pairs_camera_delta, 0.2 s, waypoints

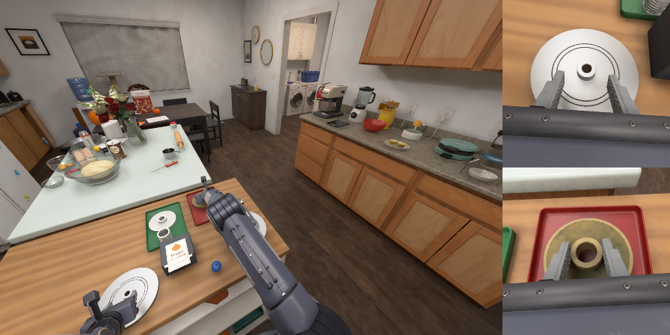R -274 163 985, -41 16 90, 85 -30 44, 41. L -413 427 555, -38 19 91, 86 -28 42, 56. Base. Camera 728, 0 -83 -56

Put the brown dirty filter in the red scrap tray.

R: position x=+1 y=+8 z=+6 rotation rx=-0.2 ry=+0.1 rz=+0.2 grip=-10 | L: position x=+0 y=+0 z=+0 rotation rx=+0.0 ry=-0.1 rz=+0.1 | base forward=+0 left=+0 turn_left=+0.0
